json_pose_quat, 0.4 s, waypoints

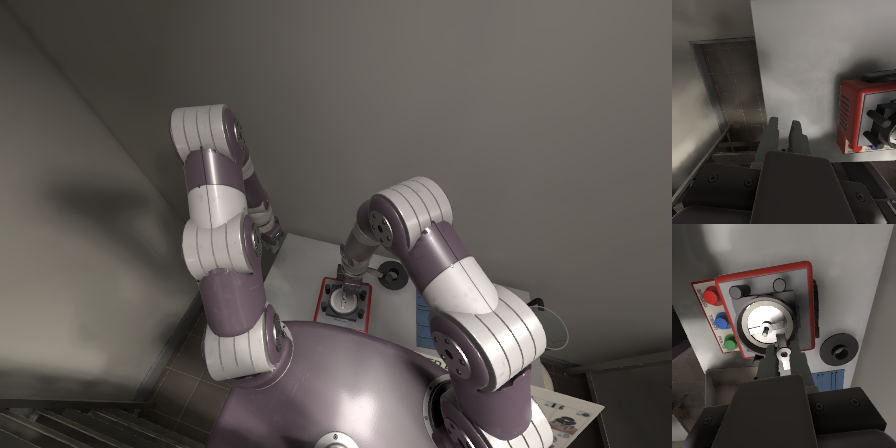R 320 58 217, 1 0 -100, 99 13 1, 19. L 368 341 251, 0 0 -100, -24 -97 0, 17. Base. Camera 13 23 965, 57 16 -81, 28 -96 0
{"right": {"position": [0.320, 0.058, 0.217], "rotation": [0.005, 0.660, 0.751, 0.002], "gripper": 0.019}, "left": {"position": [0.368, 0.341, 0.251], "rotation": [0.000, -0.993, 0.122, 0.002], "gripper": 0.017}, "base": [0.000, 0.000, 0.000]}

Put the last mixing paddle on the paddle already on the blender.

{"right": {"position": [0.292, 0.077, 0.211], "rotation": [-0.001, 0.657, 0.754, 0.000], "gripper": 0.000}, "left": {"position": [0.368, 0.340, 0.251], "rotation": [0.001, -0.993, 0.122, 0.002]}, "base": [-0.001, 0.000, 0.000]}
